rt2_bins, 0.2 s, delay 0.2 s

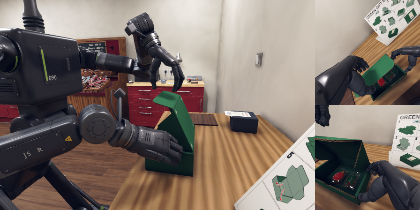R 498 -143 934, 4 63 -78, 100 2 7, 73, tips 15 3 124, 21 90 125, 4 91 125, -12 92 122, -27 93 108. L 492 -18 1106, -8 0 -100, -98 19 8, 57, tips 15 -11 124, 21 -83 125, 4 -83 126, -13 -83 121, -27 -85 110. Base. Camera 578 -570 1189, -19 95 -25, 98 19 -2

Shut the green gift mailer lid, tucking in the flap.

0 128 128 128 128 128 128 60 128 128 128 128 128 128 128 128 128 128 128 128 128 128 128 142 128 128 133 156 133 102 128 128 128 128 128 128 128 128 128 128 128 128 128 128 128 128 128 128
